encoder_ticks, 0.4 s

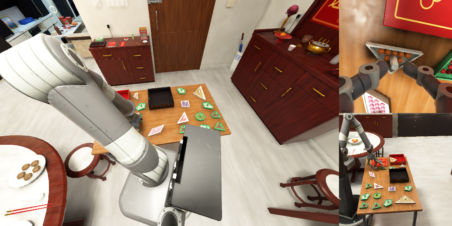R joints 9 23 -39 143 38 22 -33, 298 -255 58, 4 -8 -100, 51 -86 9, 21, tips 0 -23 176, 30 124 157, 0 21 178, -30 124 157. Torso joints 751. Base. Head -76 53. Camera -42 85 812, 15 -58 -80, -97 -25 0
2151,2310,1604,3672,2480,2297,1677,21,0,-23,176,30,124,157,0,21,178,-30,124,157,751,0,0,2048,1187,2654

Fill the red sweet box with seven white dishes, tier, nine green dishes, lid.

2192,2321,1647,3674,2527,2271,1644,21,0,-23,176,30,124,157,0,21,178,-30,124,158,751,0,0,2048,1187,2654
